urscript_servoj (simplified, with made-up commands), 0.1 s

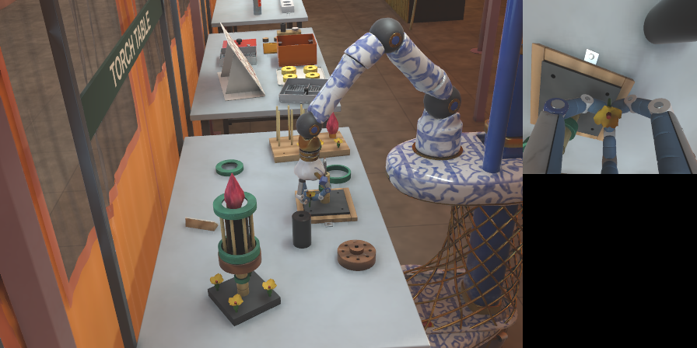R joints -26 37 -5 103 4 40 28, 496 178 63, 1 0 -100, 99 -15 1, 8, tips 0 -13 132, 10 5 133, -10 5 133. Torso joints 529. Base. Camera 618 1648 985, 1 -87 -49, -100 2 -6
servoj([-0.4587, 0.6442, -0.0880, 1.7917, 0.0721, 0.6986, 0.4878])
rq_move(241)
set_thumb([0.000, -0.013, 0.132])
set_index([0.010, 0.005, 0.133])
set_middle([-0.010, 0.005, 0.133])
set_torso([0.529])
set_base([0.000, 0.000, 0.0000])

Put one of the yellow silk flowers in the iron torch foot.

servoj([-0.4581, 0.6390, -0.0816, 1.8019, 0.0749, 0.6970, 0.4825])
rq_move(255)
set_thumb([0.000, -0.012, 0.131])
set_index([0.005, 0.003, 0.130])
set_middle([-0.005, 0.002, 0.130])
